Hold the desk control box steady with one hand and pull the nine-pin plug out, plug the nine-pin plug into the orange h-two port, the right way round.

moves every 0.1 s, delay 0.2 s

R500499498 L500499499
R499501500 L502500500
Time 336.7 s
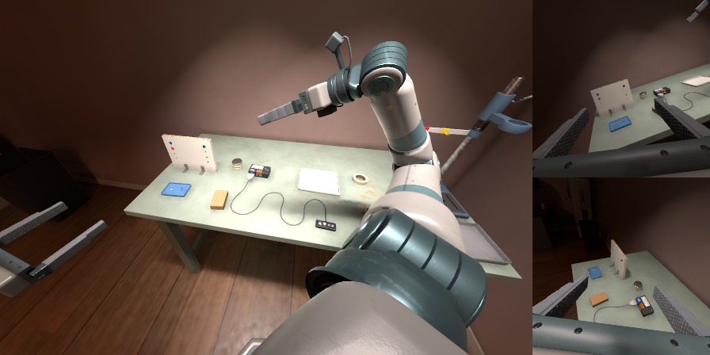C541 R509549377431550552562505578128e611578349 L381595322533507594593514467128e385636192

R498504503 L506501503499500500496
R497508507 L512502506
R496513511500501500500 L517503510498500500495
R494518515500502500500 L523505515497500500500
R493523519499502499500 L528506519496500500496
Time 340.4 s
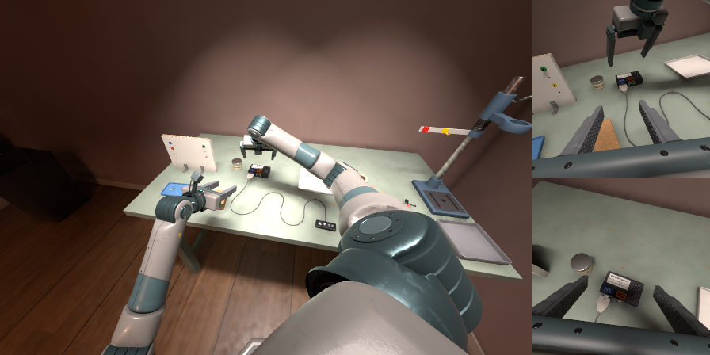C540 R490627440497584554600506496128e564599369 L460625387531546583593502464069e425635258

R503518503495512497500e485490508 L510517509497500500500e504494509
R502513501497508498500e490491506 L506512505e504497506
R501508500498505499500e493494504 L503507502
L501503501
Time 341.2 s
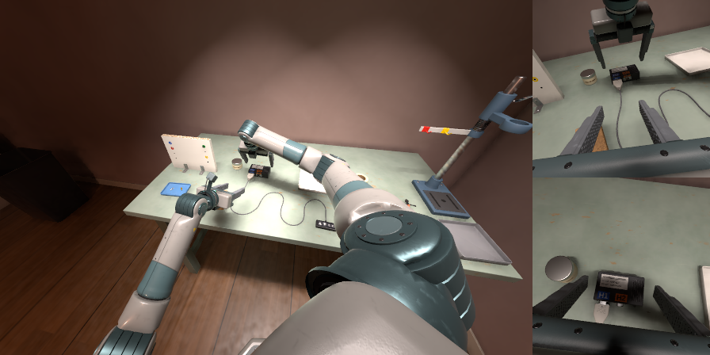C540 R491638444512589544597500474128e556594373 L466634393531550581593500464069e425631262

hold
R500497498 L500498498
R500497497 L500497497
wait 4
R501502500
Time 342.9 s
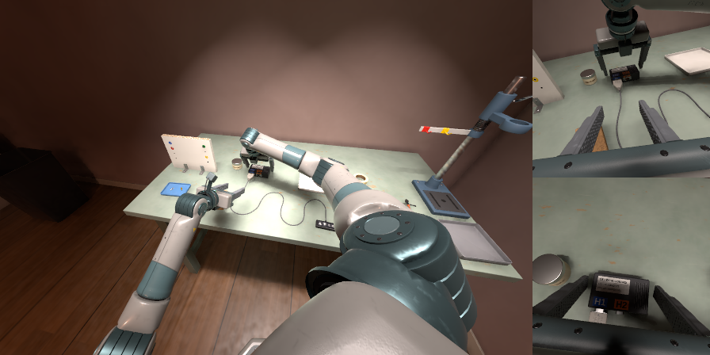C540 R492648447512589544597500474128e556597372 L466633393531550581593500464069e424631262

R501505501
hold
hold
R500498499500499500467
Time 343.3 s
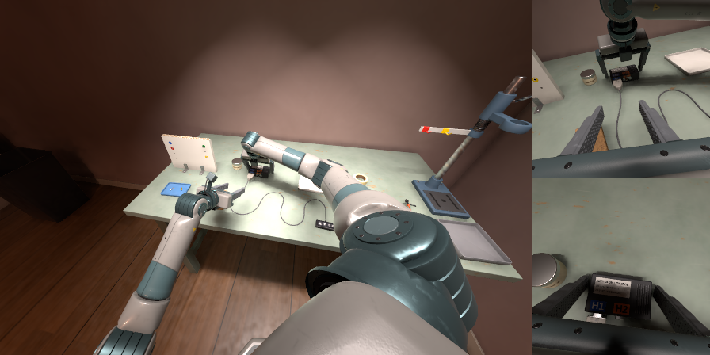C540 R492652448512589544597500474128e555599371 L466633393531550581593500464069e424631262

hold
hold
R500498499500500500500
hold
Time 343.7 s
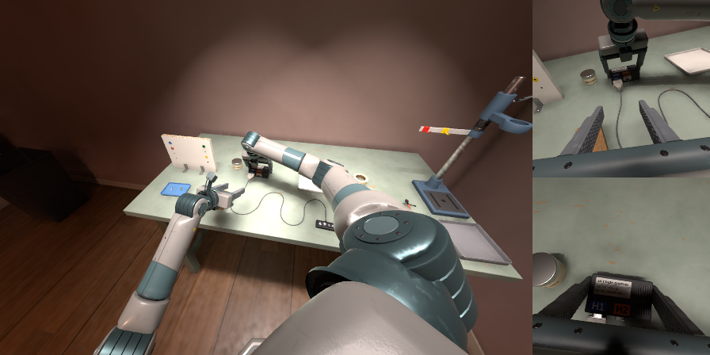C540 R492652448511589544597500475109e555599371 L466633393531550581593500464069e424631262

hold
R499494495 L501501500e498497502
R499491491500501500500 L501504502500500500496e496495504
R497490483500502500500 L502508505e497495505
R495492475500503500500 L503510507500499500494e501495506
R492494465500504500500 L505514510
R491496457500505500500e503500499 L506515512500500500497e504493508
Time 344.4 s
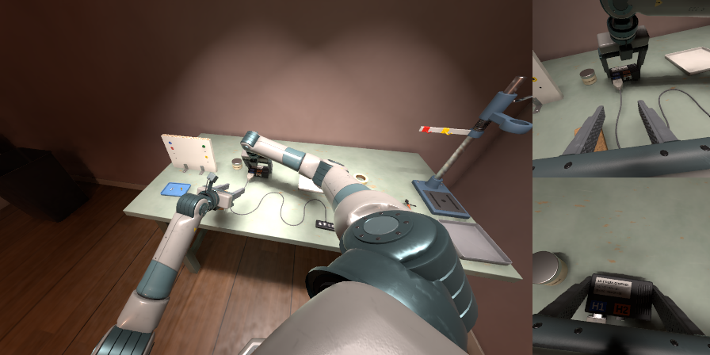C540 R492651446512589544597500475109e556599371 L467634393531550581593500464065e424631262

R490497452500505500500e503497501 L506517512e503493509
R490498451500505500500e503491504 L504516512e504493509
R490500455499504500500e500489505 L504514510e506495507
R492501462499504500500e499489505 L503511508501499500500e507496506
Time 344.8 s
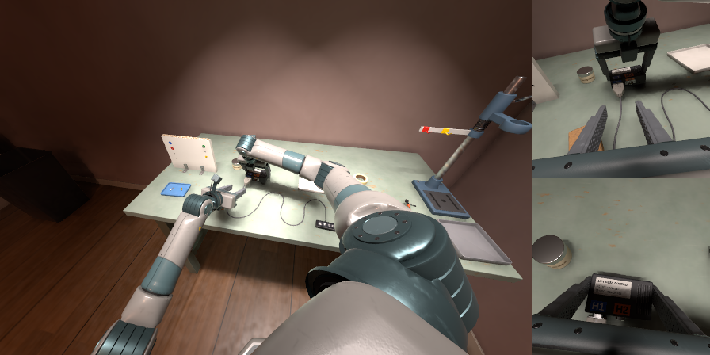C540 R489650434514589544595500470109e557599370 L468640397531550581593500464056e425629264

R494503473499503500500e498493503 L503507505
R497506482e497499501 L502505503
R498505490e497501500
hold
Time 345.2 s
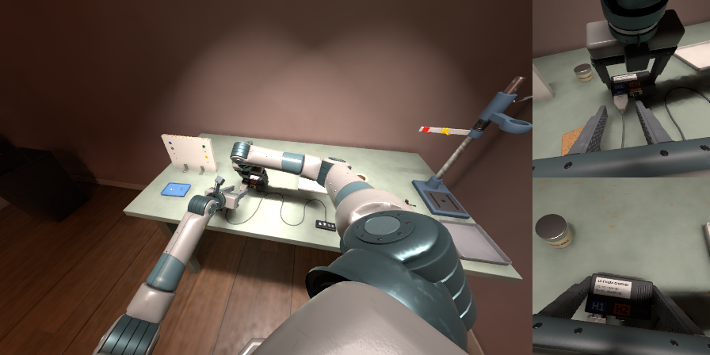C540 R487650422516589543594500466109e558596372 L469644401531550581594500465056e426628266

hold
hold
R500498498
hold
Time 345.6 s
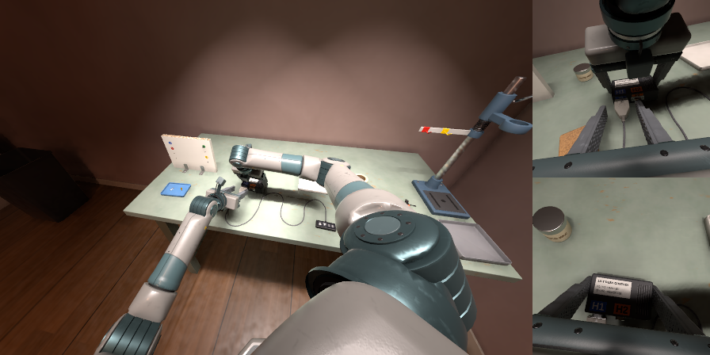C541 R487652412516589542594500465109e559596363 L471645393530550581594500465056e429628257

L500499499500500500497
L501501501
L503504504500500500497e498493508
L504508508
L505511511
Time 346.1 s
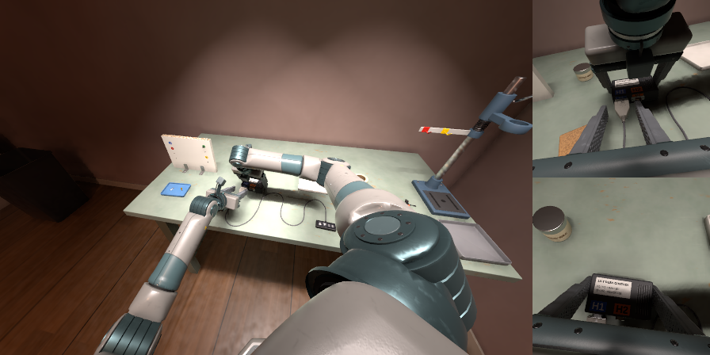C541 R487652412516589542594500465109e559596363 L471645393530550581594500465050e429628257

L506513511
L505511511e504488513
L504508508e499487512
L502506505500500501497e496487510
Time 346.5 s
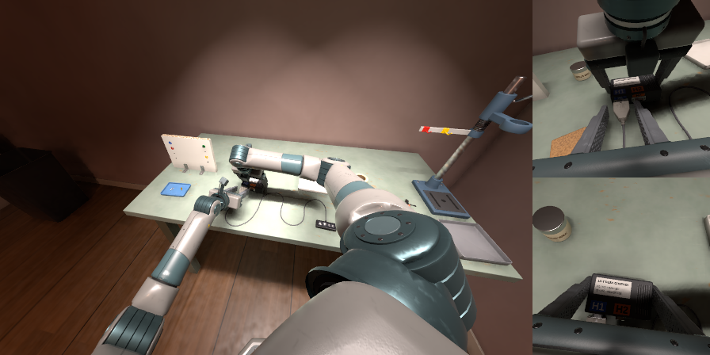C540 R486652420516589542594500465109e558596372 L471649405530550581594500465050e428626268

L501503502e497491507
Le499494505
hold
L500499498500500500468
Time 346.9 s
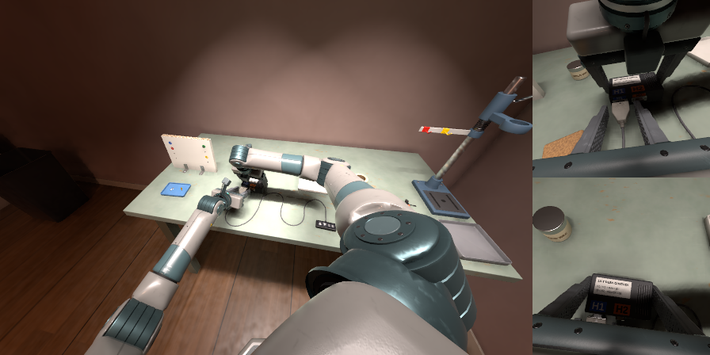C540 R486652420516589542594500465109e558597372 L472651407530550581594501465050e427623271

hold
hold
hold
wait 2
L500499497
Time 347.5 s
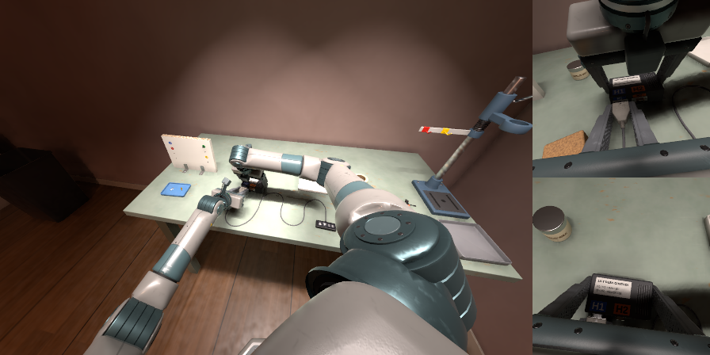C540 R486652420516589542594500465109e558597372 L472652407530550581594501465032e427623271

R501498500 L499499496
L498499494
R501498501 L497499492
R501498501 L496499489
L495499486
R502498501 L495499484
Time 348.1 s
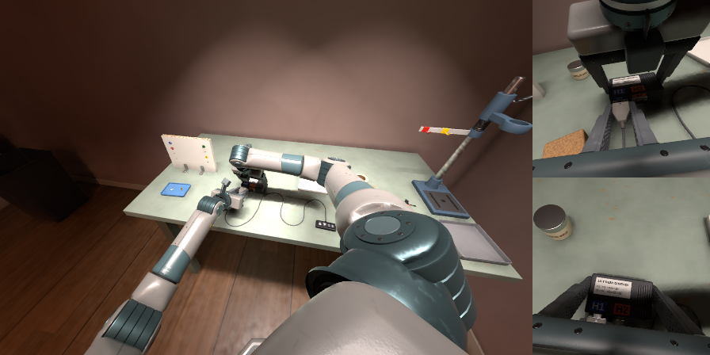C540 R486652420515589542594500466109e558596372 L472651407530550581594501465032e427623271

L495499484
L497497490
L499498494
R500498498
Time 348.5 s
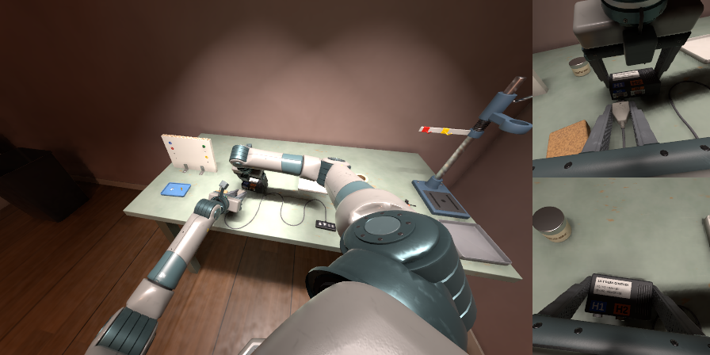C540 R486652420516589542594500465109e558596372 L470652403530550581594501465032e424626267

hold
hold
L504498497
L508498495
L513498494
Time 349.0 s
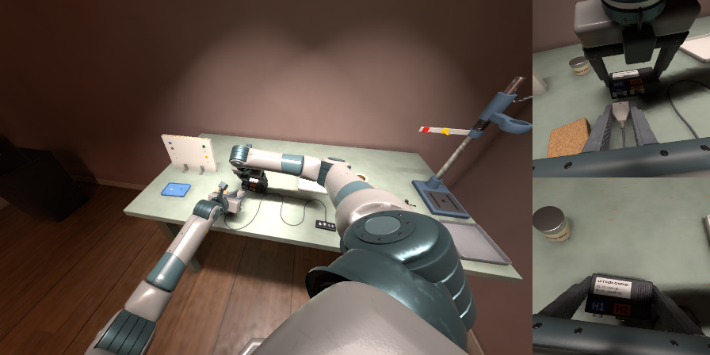C540 R486652420516589542594500465109e558597372 L470652402530550581594501465032e424626267

L517498493
L519498495
L520499496
L518499499500501499500
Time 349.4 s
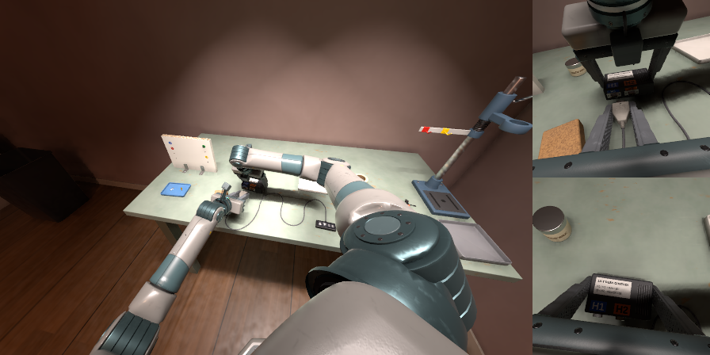C540 R486652420516589542594500465109e558597372 L474652401530550581594501465032e425628266

L514499502
L510498504
L507498504
L504498503
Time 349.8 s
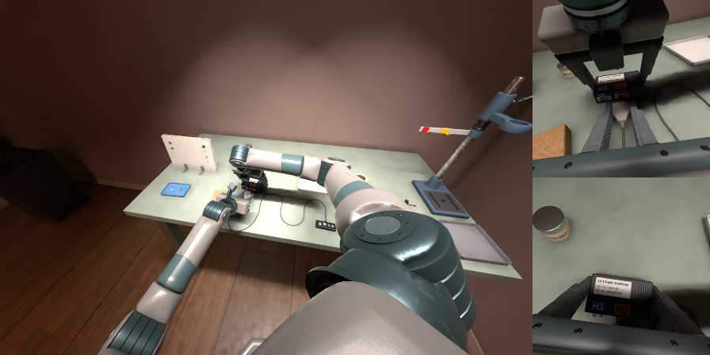C540 R486652420516589542594500465109e558597372 L479652401531550581593500464032e429628266

L503498503e499493507
R499498498 L502498503e496491508
R499498497 L502499504e495489509
R498498496 L502499505e498490509
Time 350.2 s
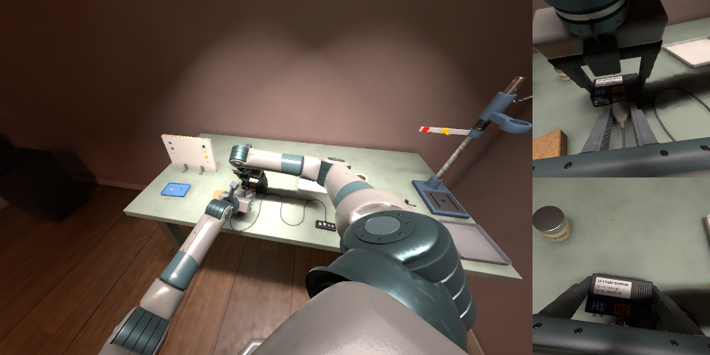C540 R486652420516589542594500465109e558597372 L481651402531550581593500464032e430627268

L503498506e501490509
R498498494 L503498506e504492509
R497498492 L503498506e505492508
L503498506e503492508
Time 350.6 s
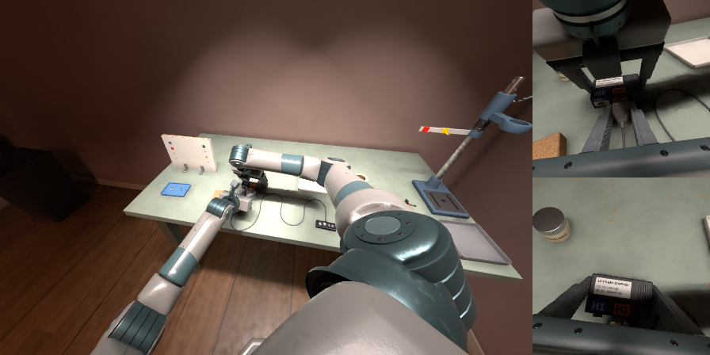C540 R486652420516589543594500465109e558597372 L481651404531550581593500464032e429625270

R496499490 Le501491508
hold
hold
R497499493 L502498503e500494506
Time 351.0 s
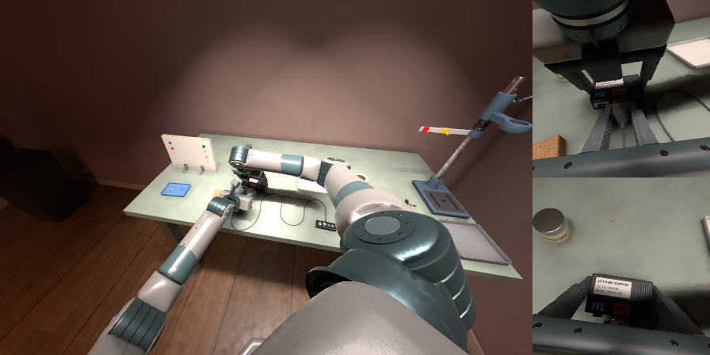C540 R486652420517588544593500464109e558597372 L481651404531551580593500464032e428623271

R498499494 L501498502e498493505
L501498501e498494505
Le500495504
hold
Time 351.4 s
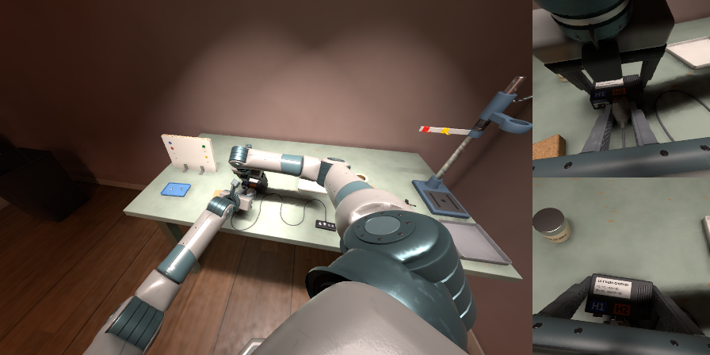C540 R486652420517588544594500465109e558597372 L481651404531551580593500464032e427622272

hold
R498499496 L501499500
R499499498 L500499499
R499498499 L500499498
R500498500
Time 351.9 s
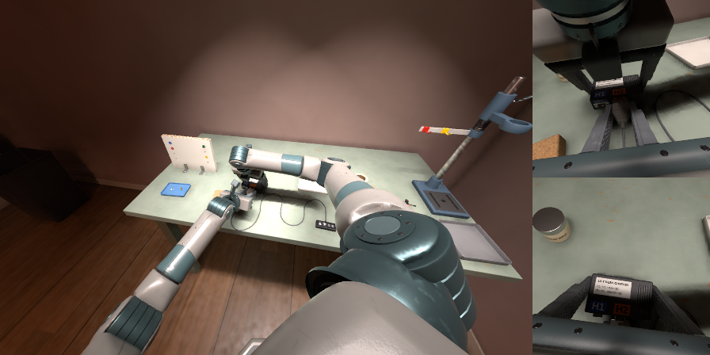C540 R486652420516589543594500465109e558597372 L481651404531550581593500464032e427622272

L500499497
hold
hold
hold
L500499497500500500516
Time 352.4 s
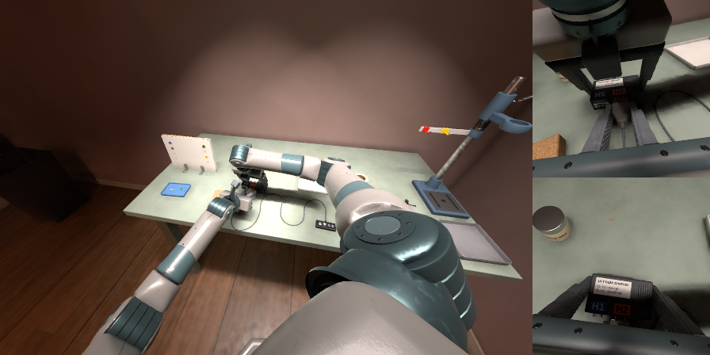C540 R486652420516589542594500465109e558596372 L481651404531550581593500464032e427622271

hold
R500498499
hold
L499496497
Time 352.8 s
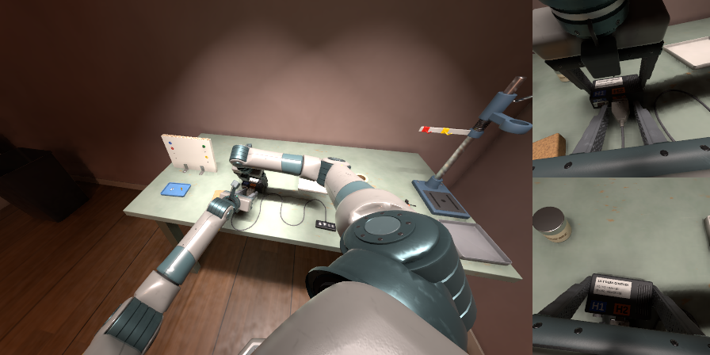C540 R486652421516589542594500465109e558596372 L481652404531550581593500464048e427623271

L498493493
L496487489
L495482484
R500496500 L493477479
R501493503 L491472475
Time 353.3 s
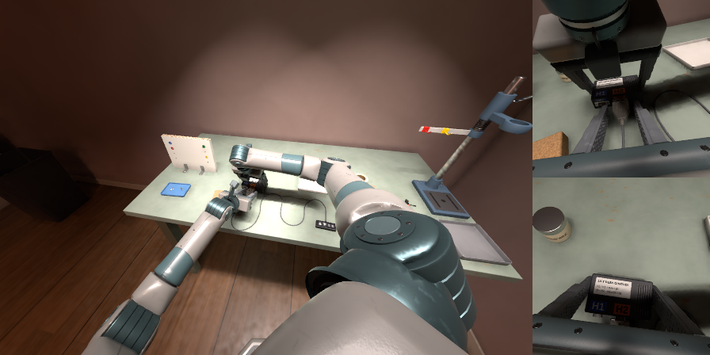C540 R486652420516589542594500465109e558596372 L481650403531550581593500464048e425623270

R503491509500499500500 L490468472
R504491517500498500500 L490466471e475499490
R507493527500497500500 L491467472
R509495536500496500500 L491471475
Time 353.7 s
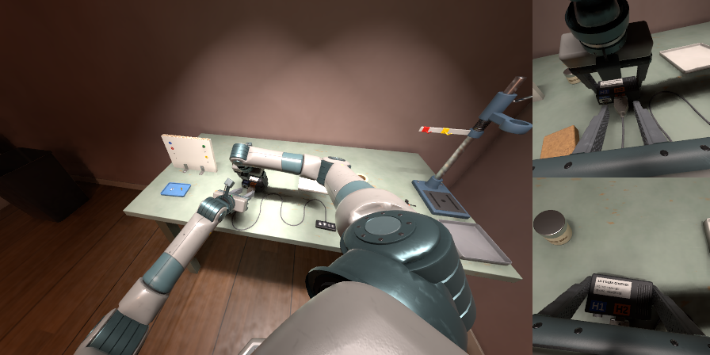C540 R487651422516589542594500466109e558596372 L478641395531550581594500465048e420625266

R510496543500495500500 L493475480
R510497546501495500500 L494480484
R510497544501495501500 L497486488
R509499537501496501500 L498492492
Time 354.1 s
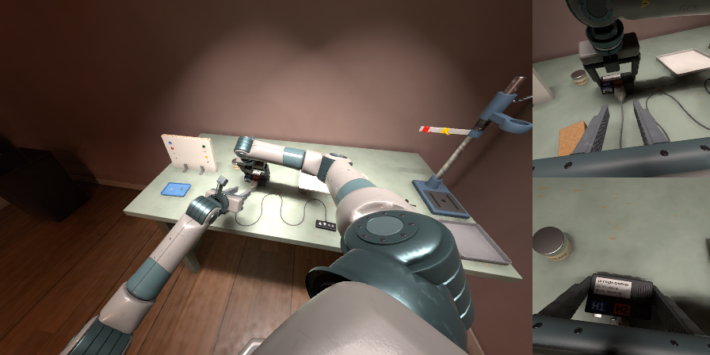C540 R489650432515589542595499469109e559593373 L475633388531550581594500465048e413624264

R507500528501496501500 L499496496
R505503519
R503504511
hold
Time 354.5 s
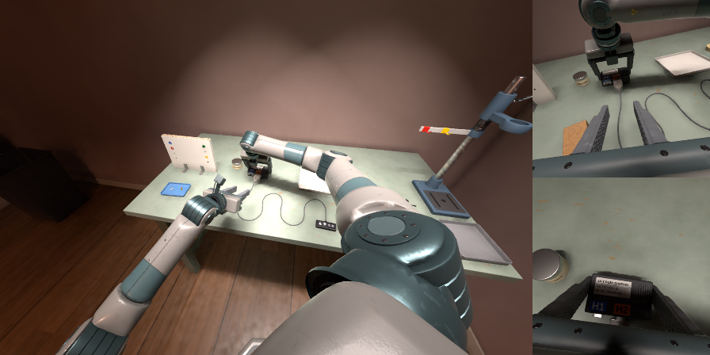C540 R492650445512589543597500474109e558591374 L475630386531550581593500464048e411624263

hold
R500499499
hold
hold
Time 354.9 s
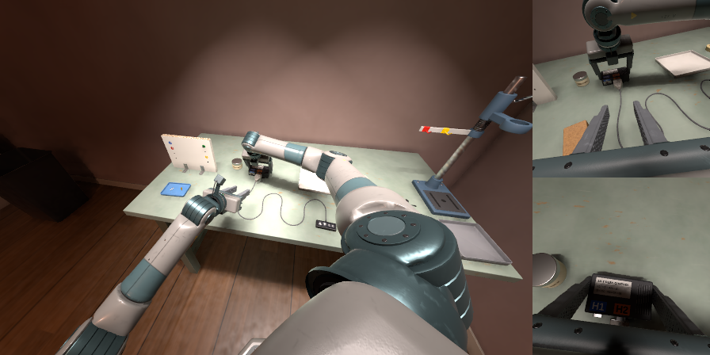C540 R492652448511589544597500475109e558591374 L474630386531550581593500464048e411624263

R500498498500500500519
hold
hold
R500499499
R500496498
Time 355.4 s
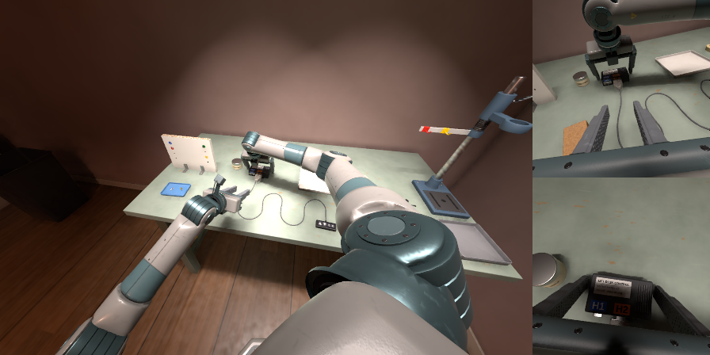C540 R492652448511589544597500475128e558591374 L474630386531550581593500464048e411624263

R499491497
R499482494
R499474492
R499466490
R497459489
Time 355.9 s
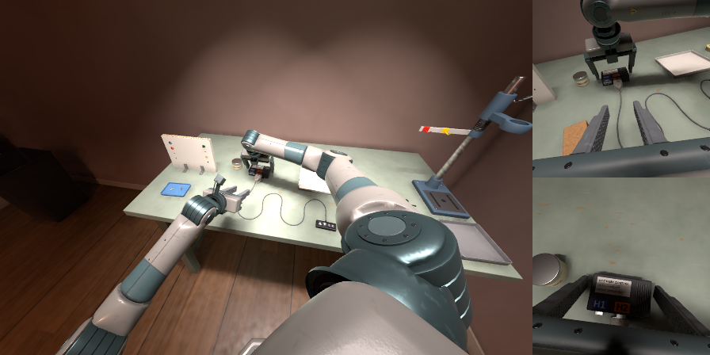C540 R492650447511589544597500475128e558591374 L475630386531550581593500464048e411624263

R497454488
R496452487
R497454487
R498458489
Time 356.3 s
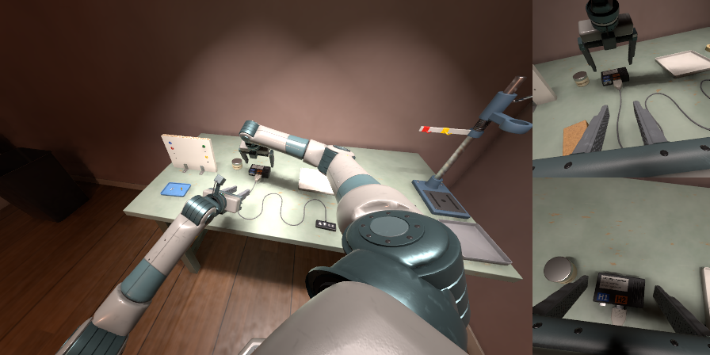C540 R491639444511589544597501475128e559587375 L475630386531550581593500464048e411624263

R499465491
R499473492
R499481494
hold
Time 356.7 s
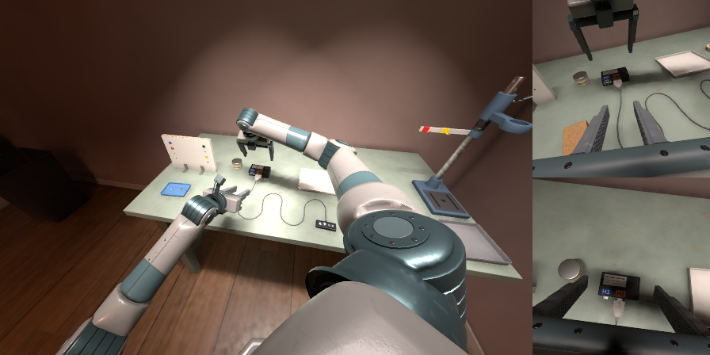C541 R493625435511589544597501475128e562583371 L477631380531550581594500465048e414625257

hold
hold
hold
hold
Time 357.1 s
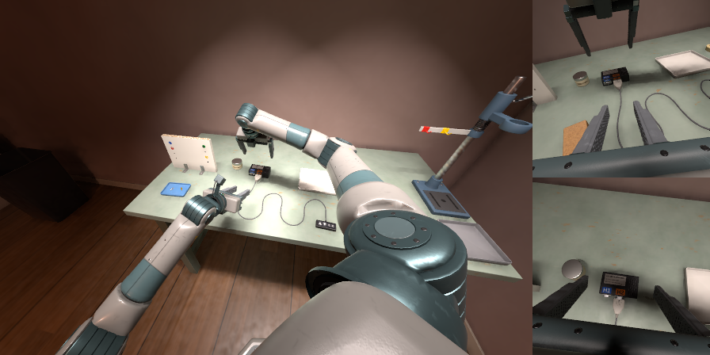C540 R490621440511589544597500475128e559581377 L475630386531550581593500464048e411624263

hold
hold
hold
hold
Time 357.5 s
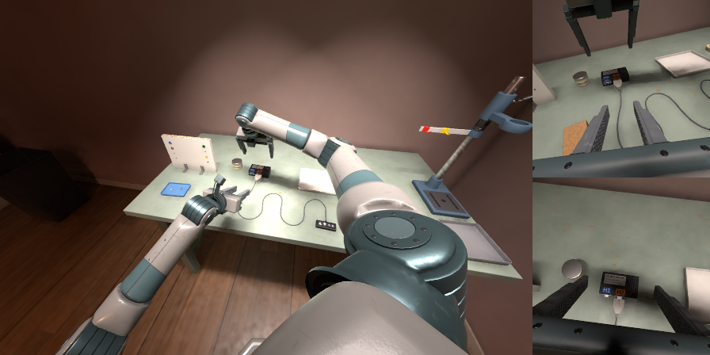C540 R490621440511589544597500475128e559581377 L475630386531550581593500464048e411624263

hold
hold
hold
hold
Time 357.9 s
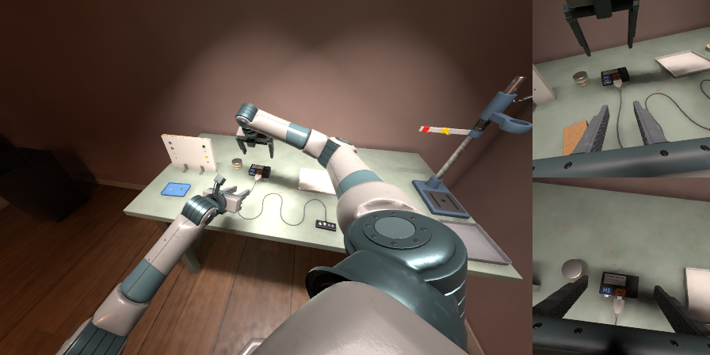C540 R490621440511589544597500475128e559581377 L475630386531550581593500464048e411624263

done
